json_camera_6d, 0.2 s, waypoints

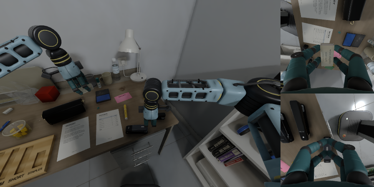R 46 150 497, 0 74 67, 1 67 -74, 0, tips 18 -6 130, 19 6 131, -19 6 131, -19 -7 131. L -273 -26 461, 14 69 71, -49 -58 65, 29, tips 19 22 131, 19 -23 131, -19 -23 131, -19 22 131. Base. Head 0 42. Camera 543, 0 -74 -67
{"right": {"position": [0.046, 0.150, 0.497], "rotation": [1.000, -0.010, 0.010, 0.014, 0.671, -0.742], "gripper": 0.000, "thumb": [0.018, -0.006, 0.130], "index": [0.019, 0.006, 0.131], "middle": [-0.019, 0.006, 0.131], "ring": [-0.019, -0.007, 0.131]}, "left": {"position": [-0.273, -0.026, 0.461], "rotation": [-0.863, 0.436, -0.256, -0.487, -0.581, 0.652], "gripper": 0.029, "thumb": [0.019, 0.022, 0.131], "index": [0.019, -0.023, 0.131], "middle": [-0.019, -0.023, 0.131], "ring": [-0.019, 0.022, 0.131]}, "base": [0.000, 0.000, 0.000], "head": [0.001, 0.732]}

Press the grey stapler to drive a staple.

{"right": {"position": [0.046, 0.150, 0.497], "rotation": [1.000, -0.009, 0.008, 0.012, 0.671, -0.742], "gripper": 0.000, "thumb": [0.018, -0.004, 0.129], "index": [0.019, 0.003, 0.129], "middle": [-0.019, 0.003, 0.129], "ring": [-0.019, -0.004, 0.129]}, "left": {"position": [-0.273, -0.026, 0.461], "rotation": [-0.863, 0.436, -0.256, -0.487, -0.582, 0.652], "gripper": 0.014, "thumb": [0.019, 0.016, 0.129], "index": [0.018, -0.014, 0.128], "middle": [-0.020, -0.014, 0.129], "ring": [-0.020, 0.013, 0.128]}, "base": [0.000, 0.000, 0.000], "head": [0.002, 0.732]}
